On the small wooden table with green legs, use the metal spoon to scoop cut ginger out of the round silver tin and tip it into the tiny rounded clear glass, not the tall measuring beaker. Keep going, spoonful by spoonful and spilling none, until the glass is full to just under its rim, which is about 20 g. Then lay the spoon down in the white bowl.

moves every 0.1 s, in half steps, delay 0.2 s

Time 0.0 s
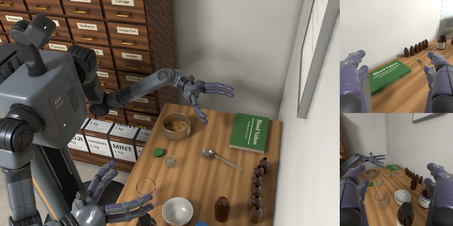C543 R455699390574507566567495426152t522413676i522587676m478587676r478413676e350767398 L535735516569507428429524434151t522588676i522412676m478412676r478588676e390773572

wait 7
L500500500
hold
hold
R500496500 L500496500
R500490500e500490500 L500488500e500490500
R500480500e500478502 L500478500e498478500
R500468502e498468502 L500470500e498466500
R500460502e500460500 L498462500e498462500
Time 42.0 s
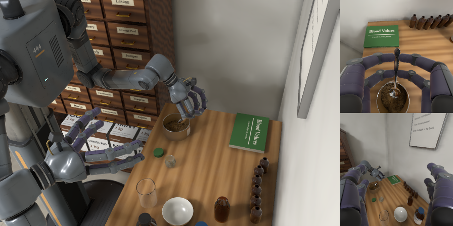C543 R455644390574507567567495426152t522413676i522587676m478587676r478413676e350712398 L517730500561577481466505406006t522513655i522488656m478489656r478511656e392720564

hold
L496504502498500496500
L494508503497500492500
L490514505495500490500
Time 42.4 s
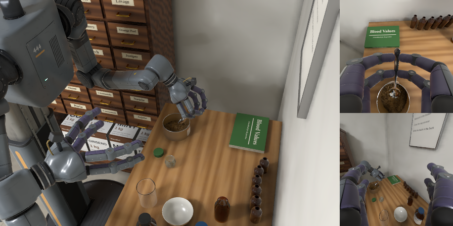C543 R455644390574507566567495426152t522413676i522587676m478587676r478413676e350712398 L517730500562576482466505406006t522513655i522488656m478489656r478511656e392720564

L486518505493500487500
L484524506492500485500
L486526505495500486500
L490528505497500490500
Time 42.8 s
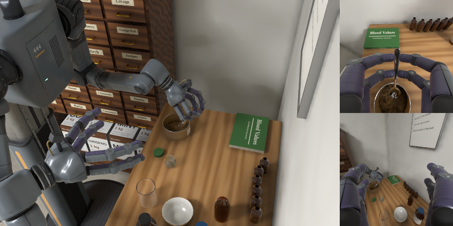C543 R455644390574507567567495426152t522413676i522587676m478587676r478413676e350712398 L515733501568570478466504406006t522513655i522488656m478489656r478511656e384719567

L494526503497500494500
L494524503
L492522505
L489518507502500504500e497496510
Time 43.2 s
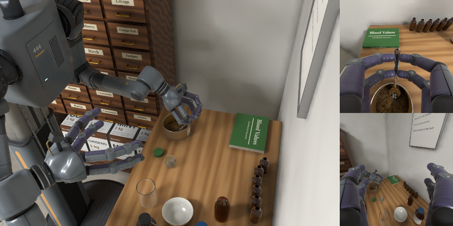C543 R455644390574507566567495426152t522413676i522587676m478587676r478413676e350712398 L513739501572565476467503406006t522513655i522488656m478489656r478511656e375717570

L487512507505500510500
L487512507508500515500
L486512505508500517500
L486512505508500517500
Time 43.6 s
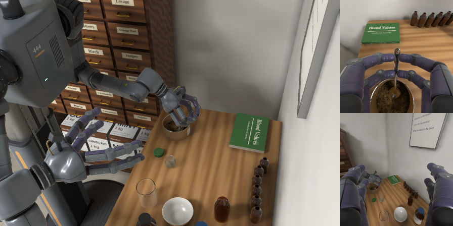C543 R455644390574507566567495426152t522413676i522587676m478587676r478413676e350712398 L510742503569569478466504406006t522513655i522488656m478489656r478511656e374716571

L484514506508500517500
L485514508508500517500
L487514507508500517500
L490514505508500515500
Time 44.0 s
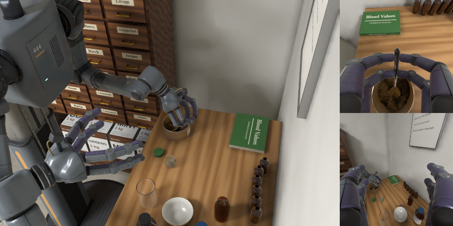C543 R456644390574507566567495426152t522413676i522587676m478587676r478413676e350712398 L507745504561577482466505406006t522513655i522488656m478489656r478511656e377717570

L492512503507500513500e524504496
L494494503e514500501
L492474503500498498500m500505496r500496498e496498504
L490462505495498488500
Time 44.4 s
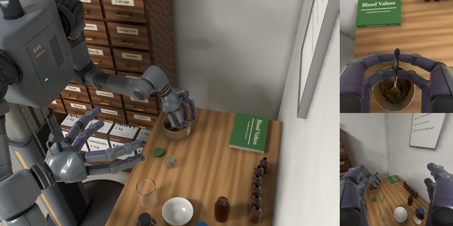C543 R455644390574507566567495426152t522413676i522587676m478587676r478413676e350712398 L505749505552584487465507406006t522513655i522488656m478489656r478511656e381718569

L489458507492500481500
L489462507492500483500
L492468505495500486500
L502476500
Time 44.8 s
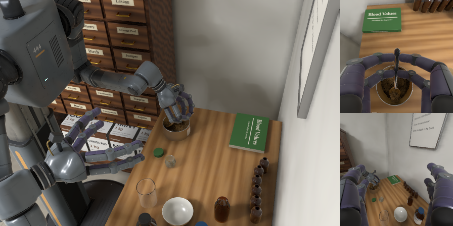C543 R455644390574507567567495426152t522413676i522587676m478587676r478413676e350712398 L503740506560578484466506406006t522513655i522488656m478489656r478511656e377717571

L508484497
L510486497502498502500
L510488497503500506500
L516494494505500512500
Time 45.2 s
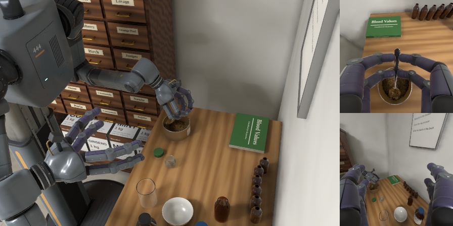C543 R455644390574507566567495426152t522413676i522587676m478587676r478413676e350712398 L503736506563575482467506406006t522513655i522488656m478489656r478511656e374716572

L521500492508500519500e570514475
L529504489511500527500
L533508487513500533500
L531510487516500535500
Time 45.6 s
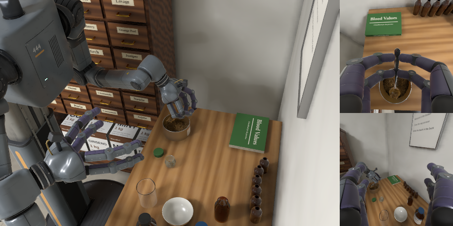C543 R455644390574507566567495426152t522413676i522587676m478587676r478413676e350712398 L507735505555583487466507406006t522513655i522488656m478489656r478511656e384718568

L527510485516502535500
L529514469513504529500
L535520448510508523500
L536520424508512517500
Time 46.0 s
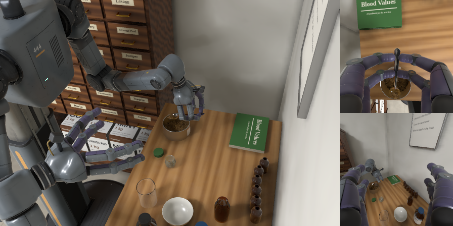C543 R456644390574507566567495426152t522413676i522587676m478587676r478413676e350712398 L513738502532595496463509407006t522513655i522488656m478489656r478511656e405720556

L533518406505516512500e567478445
L524516397505516508500e557476446
L513518394505514506500e546476441
L501516393505512506500
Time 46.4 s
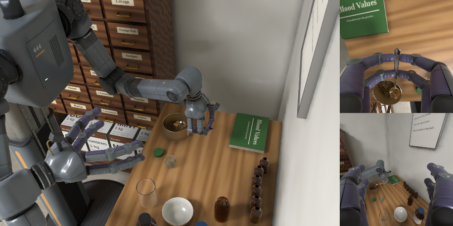C543 R456644390574507566567495426152t522413676i522587676m478587676r478413676e350712398 L520743484520598500454509412006t522513655i522488656m478489656r478511656e422716544

L489516395502512504500
L477514396500510502500
L470512401500508502500
L465508415500506500500
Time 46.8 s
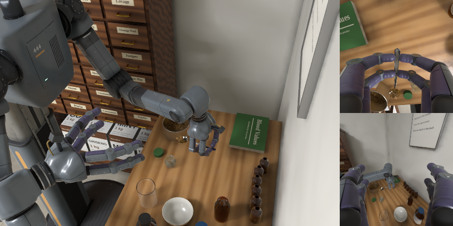C543 R456644390574507566567495426152t522413676i522587676m478587676r478413676e350712398 L519746461516599502445510417006t522513655i522488656m478489656r478511656e430710529

L467506433500504500500e497492470
L473504455
L483502474498502500500
L491500489
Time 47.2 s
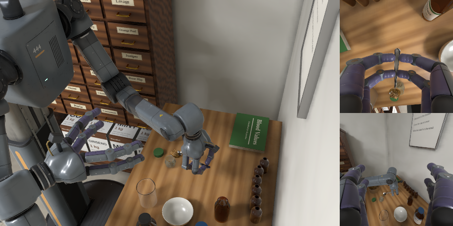C543 R455644390574507566567495426152t522413676i522587676m478587676r478413676e350712398 L512748444515599503442511419006t522513655i522488656m478489656r478511656e430707519

hold
hold
hold
hold
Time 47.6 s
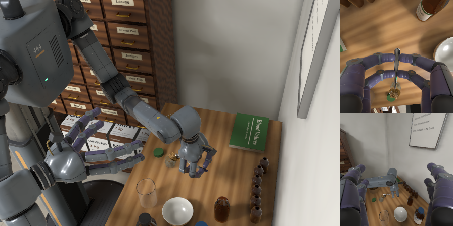C543 R455644390574507566567495426152t522413676i522587676m478587676r478413676e350712398 L510748441515599502441510420006t522513655i522488656m478489656r478511656e429707518

L500498500498500498500
L498494502496500496500
L494490505489500493500
L495486507485500488500
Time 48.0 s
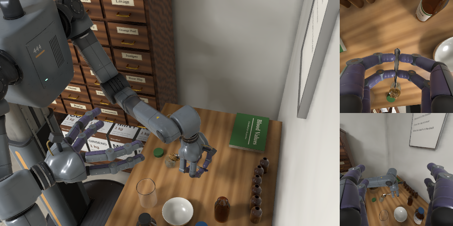C543 R455644390574507566567495426152t522413676i522587676m478587676r478413676e350712398 L510748441516599500441510420006t522513655i522488656m478489656r478511656e429707518

L491482509480502484500
L489478511478502480500
L485476514478502478500
L483474514480500478500
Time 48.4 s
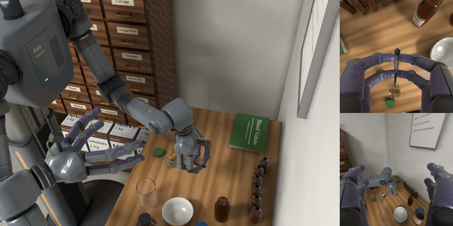C543 R455644390574507567567495426152t522413676i522587676m478587676r478413676e350712398 L509745442526596488442505419006t522513655i522488656m478489656r478511656e423712524

L484474516479500476500
L482474516479500476500e452518563
L480474516482500478500
L480476516482500478500
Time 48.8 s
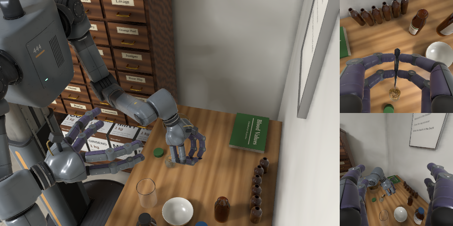C543 R455644390574507567567495426152t522413676i522587676m478587676r478413676e350712398 L506739445542586472442503419006t522513655i522488656m478489656r478511656e413718536

L480480516484500478500
L480482516484500480500
L482482516484500480500
L480484516484500480500
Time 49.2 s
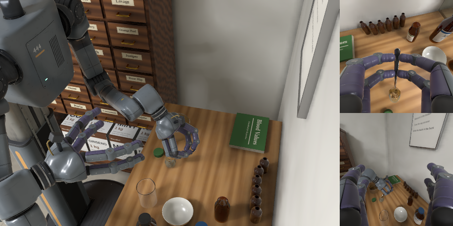C543 R455644390574507567567495426152t522413676i522587676m478587676r478413676e350712398 L503733448554575463442502418006t522513655i522488656m478489656r478511656e402720549

L478486518484500480500
L476486521482500478500e446492558
L476488521481500476500e441488556
L474490521482500478500e436484547
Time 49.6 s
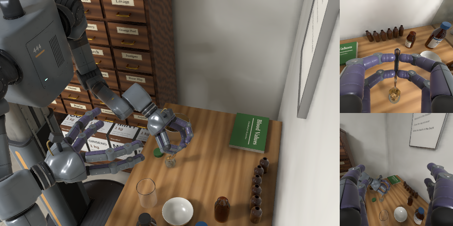C543 R455644390574507567567495426152t522413676i522587676m478587676r478413676e350712398 L498729452566559453442500418006t522513655i522488656m478489656r478511656e391720560

L476492521484500480500
L480494516486500481500
L487498509491500489500
hold
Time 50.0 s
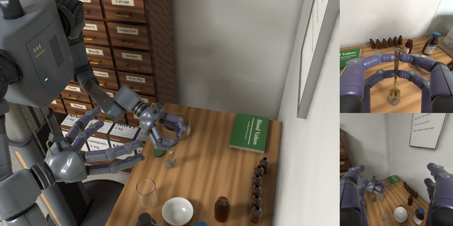C543 R455644390574507567567495426152t522413676i522587676m478587676r478413676e350712398 L493726456574541447442499418006t522513655i522488656m478489656r478511656e378717571

hold
L504502498
L509502493507500505500
L519502486514500515500
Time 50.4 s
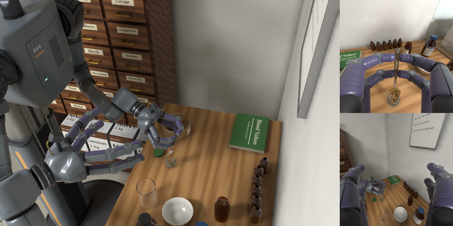C543 R455644390574507566567495426152t522413676i522587676m478587676r478413676e350712398 L492725456575538446442498419006t522513655i522488656m478489656r478511656e372716572

L526504481518500522500
L532508477521500526500e586518455
L532510475523500528500e587514443
L530510475523500530500e582508433
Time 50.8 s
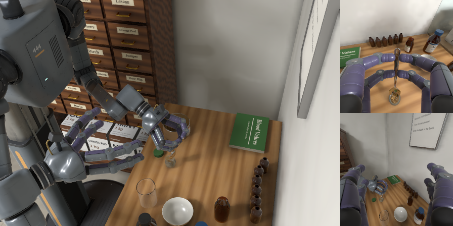C543 R455644390574507566567495426152t522413676i522587676m478587676r478413676e350712398 L496727453570551450442500418006t522513655i522488656m478489656r478511656e382718568

L524508477523500530500
L522510480523500530500
L524510481523500530500
L526508481523500530500
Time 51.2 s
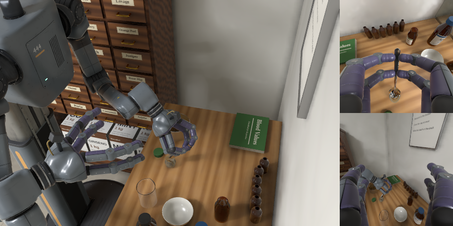C543 R456644390574507566567495426152t522413676i522587676m478587676r478413676e350712398 L501730449559570460442501418006t522513655i522488656m478489656r478511656e400720554

L527502489521498528500
L528494503519498526500
L530484541514496519500e546484479
L534476579509492509500e528494515
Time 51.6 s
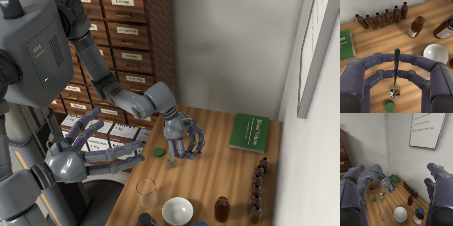C543 R456644390574507566567495426152t522413676i522587676m478587676r478413676e350712398 L507732446540588475442503418006t522513655i522488656m478489656r478511656e413718538

L532478597502490504500e508502535
L527484602498488500500e492508543
L523490602497488494500e477512553
L518496601495488490500e466512562
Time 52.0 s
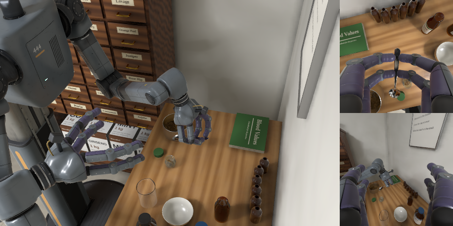C543 R455644390574507566567495426152t522413676i522587676m478587676r478413676e350712398 L514728463535592481447503415006t522513655i522488656m478489656r478511656e420716538

L511500601492488485500
L505504602490488481500
L500508593488490479500
L496512579490492479500
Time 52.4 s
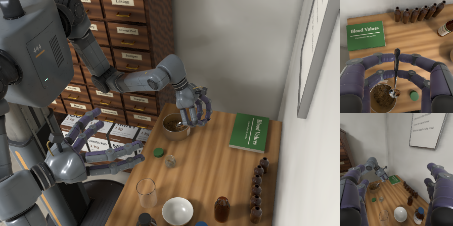C543 R456644390574507567567495426152t522413676i522587676m478587676r478413676e350712398 L518727485545587480455503411006t522513655i522488656m478489656r478511656e412719552

L493510553494494483500e437498551
L495506529497496488500
L499504512
hold
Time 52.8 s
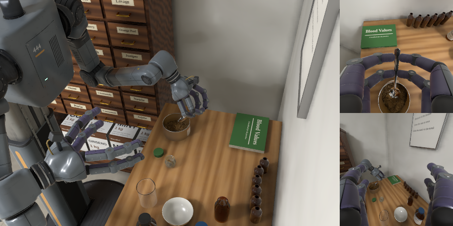C543 R455644390574507567567495426152t522413676i522587676m478587676r478413676e350712398 L517729500558578476460502408006t522513655i522488656m478489656r478511656e395719565

hold
hold
L496502500498498496500
L494506503497498492500
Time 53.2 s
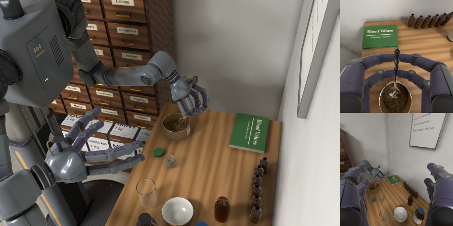C543 R456644390574507566567495426152t522413676i522587676m478587676r478413676e350712398 L517729501559578477461502408006t522513655i522488656m478489656r478511656e393719567

L490514505495500488500
L488518505494500484500
L487524507494498483500
L487526507492498483500
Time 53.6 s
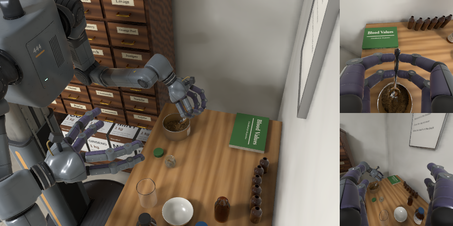C543 R455644390574507567567495426152t522413676i522587676m478587676r478413676e350712398 L516732501564573475461502408006t522513655i522488656m478489656r478511656e388719569

L490528505495500488500
L492526503497500494500
L492526503
L492524505e485494510
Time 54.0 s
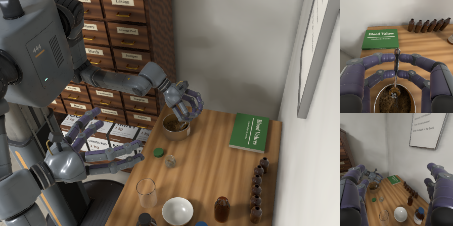C543 R455644390574507567567495426152t522413676i522587676m478587676r478413676e350712398 L514737503571565472462502407006t522513655i522488656m478489656r478511656e376717571

L488518505502500504500
L487512507505500510500
L487510507508500515500
L486512505508500517500
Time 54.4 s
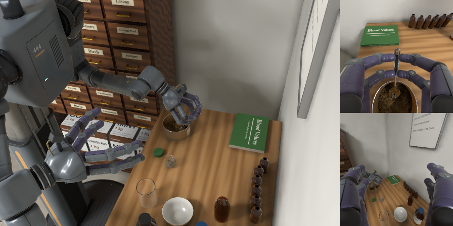C543 R455644390574507567567495426152t522413676i522587676m478587676r478413676e350712398 L512742504570566473462502407006t522513655i522488656m478489656r478511656e373716573

L486514505508500517500
L487514507508500517500
L487514507510500517500
L487516507510500517500
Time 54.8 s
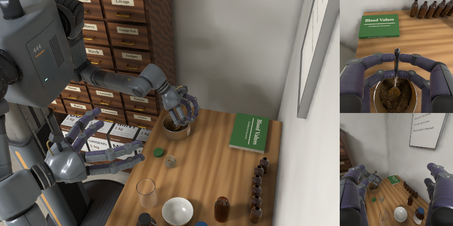C543 R456644390574507566567495426152t522413676i522587676m478587676r478413676e350712398 L508745505561576477462503407006t522513655i522488656m478489656r478511656e376716572

L490516505508500517500
L492510503507500513500e524504498
L492492503503500506500
L492474505498500498500
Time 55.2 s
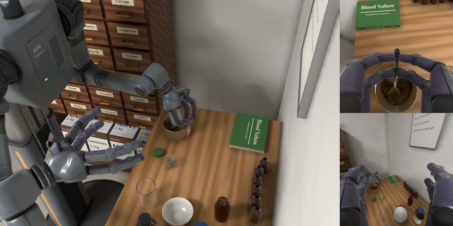C543 R455644390574507566567495426152t522413676i522587676m478587676r478413676e350712398 L506748507552584482462504408006t522513655i522488656m478489656r478511656e381717571

L490464505493500489500
L488460505492500483500
L488462505492500483500
L494468503493500487500
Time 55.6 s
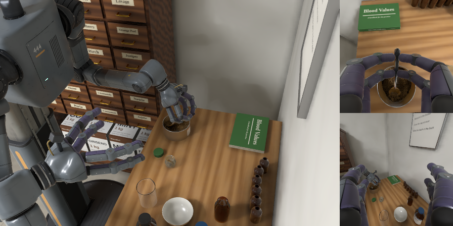C543 R456644390574507567567495426152t522413676i522587676m478587676r478413676e350712398 L504743507555581480462503408006t522513655i522488656m478489656r478511656e379717572

L500476498e493496509
L506482497
L508486495502500502500
L509488493505500506500
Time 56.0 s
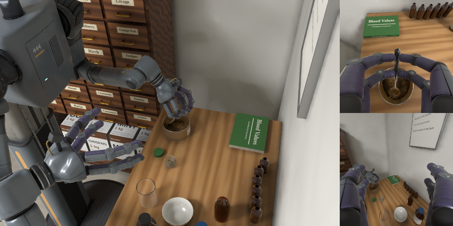C543 R455644390574507566567495426152t522413676i522587676m478587676r478413676e350712398 L503736507561575477462503408006t522513655i522488656m478489656r478511656e373715575

L515494490505500514500
L521500490508500519500
L527504487513500525500t500498499i500505497r500497499
L530508483515500531500
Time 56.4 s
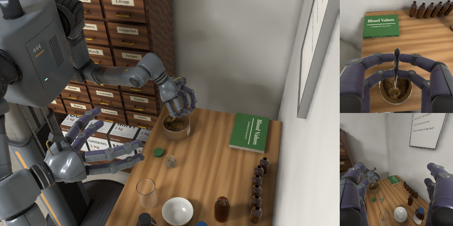C543 R455644390574507566567495426152t522413676i522587676m478587676r478413676e350712398 L505734506558579479462503408006t522513655i522488656m478489656r478511656e380717572

L528510483518500534500
L526510481518500534500
L528514463515504529500
L532518442510510521500i500505498r500496498e585486449
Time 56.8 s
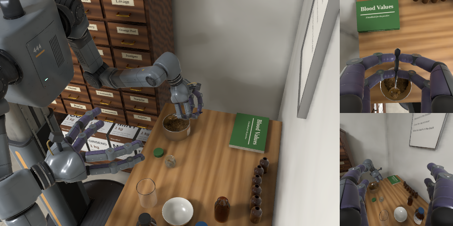C543 R456644390574507566567495426152t522413676i522587676m478587676r478413676e350712398 L511737503536593490461505408006t522514656i522488655m478489656r478511656e400719562

L534518420507514513500e575482450
L530516404505518510500
L521516395505518508500
L511516392503516506500
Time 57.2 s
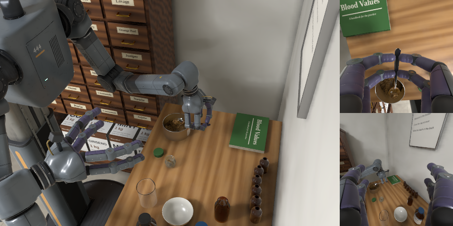C543 R455644390574507566567495426152t522413676i522587676m478587676r478413676e350712398 L518741489522597495453506412006t522514656i522489655m478489656r478511657e419717550

L499516392502514504500
L487516393502512504500
L477516396502510504500e516480442
L470514401502508504500e511480447
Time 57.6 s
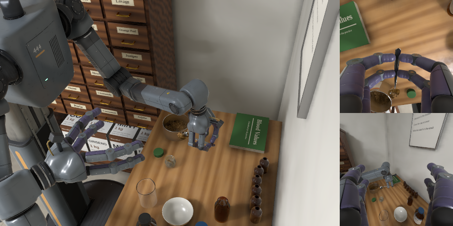C543 R456644390574507566567495426152t522413676i522587676m478587676r478413676e350712398 L520744468517599497444507418006t522514656i522489655m478489656r478511657e429711536

L465512415500506504500e501486454
L465508431500504502500
L473506455
L483502474500502500500
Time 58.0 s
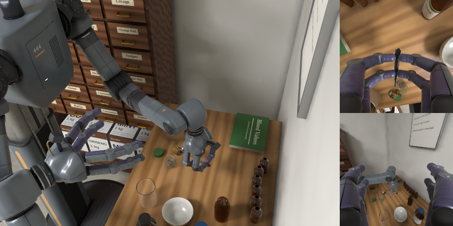C543 R456644390574507566567495426152t522413676i522587676m478587676r478413676e350712398 L513748445513599499438507422006t522514656i522489655m478489656r478511657e432707523

L491502491
L498500498
L500500500498500500500
hold
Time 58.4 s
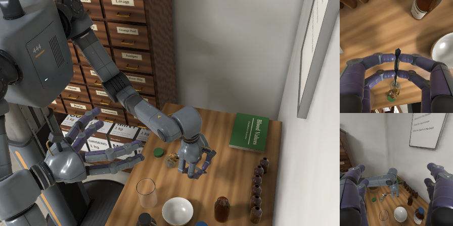C543 R455644390574507566567495426152t522413676i522587676m478587676r478413676e350712398 L509749440513599499437507423006t522514656i522489655m478489656r478511657e431706519

hold
hold
hold
Li500504499m500504498r500495497
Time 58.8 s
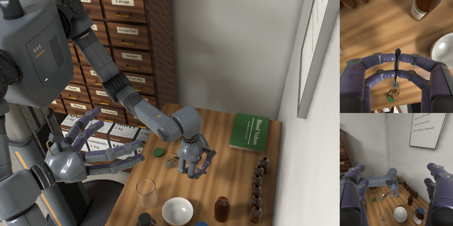C543 R455644390574507566567495426152t522413676i522587676m478587676r478413676e350712398 L509749440513599498437507422006t522514656i522489655m478489656r478511657e431706519

L500498502
L500496502496500500500
L498494502490500499500
L497490506483502496500
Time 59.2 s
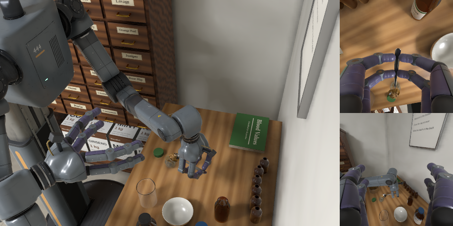C543 R455644390574507566567495426152t522413676i522587676m478587676r478413676e350712398 L510749440513599498437506422006t522514656i522489656m478489656r478511656e431706519

L493486509475502493500
L491480511469502491500
L488476515469504487500
L486472516470504483500
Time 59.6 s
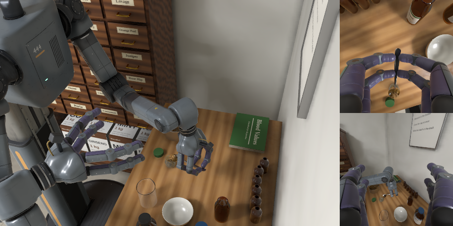C543 R456644390574507567567495426152t522413676i522587676m478587676r478413676e350712398 L509746440516597482436497423006t522514656i522489656m478489656r478511656e426711524

L484472516472502479500
L482472516475500476500e444522562
L480472516479500476500
L480474518480500478500
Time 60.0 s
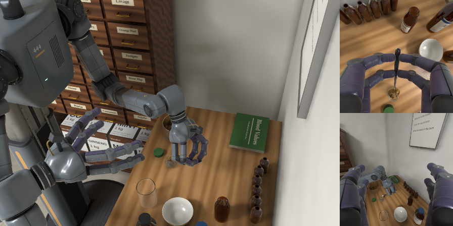C543 R455644390574507567567495426152t522413676i522587676m478587676r478413676e350712398 L506740443527589463434489426006t522514656i522489656m478489656r478511656e414717536

L482478518482500480500
L484482516482500480500
L482482516482500480500
L480484518484500482500
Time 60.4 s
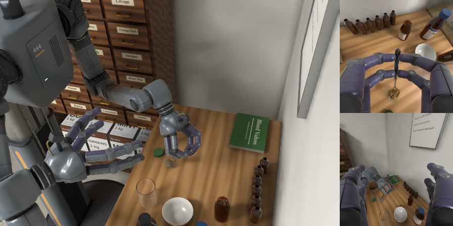C543 R455644390574507567567495426152t522413676i522587676m478587676r478413676e350712398 L502733447543575449432490427006t522514656i522489656m478489656r478511656e402720549

L480484518484500482500
L478486518482500480500
L476486521480500478500
L476488523480500478500
